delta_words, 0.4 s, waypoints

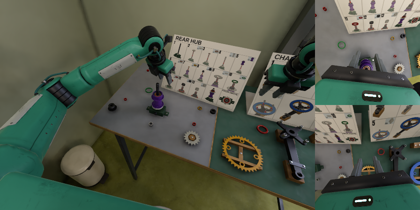R 403 341 376, 11 94 31, 95 -1 -30, 33. L 35 386 524, 28 92 26, 71 -1 -71, 44. Base. Camera 558, 0 73 68, 100 0 0

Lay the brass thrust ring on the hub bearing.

R right 0 tipaway 0 L right 74 down 39 away 46 ccw 14 B500500500
